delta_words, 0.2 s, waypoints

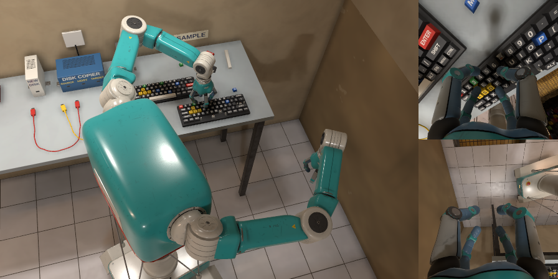R 443 1260 702, 1 100 0, -85 1 53, 44, tips 0 -29 123, 29 0 124, 0 29 123, -29 0 123. L 33 1320 1078, 1 100 -1, 96 0 29, 43, tips 0 29 123, 28 0 123, 0 -28 123, -28 0 123. Base. Camera 2194, 4 83 55, 100 -5 0

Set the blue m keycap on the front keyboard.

R right 0 open 1t500500500i500500500m500500500r500500500 L right 9 away 29 ccw 1 open 1t500500500i501500500m500499500r499500500 B500500500
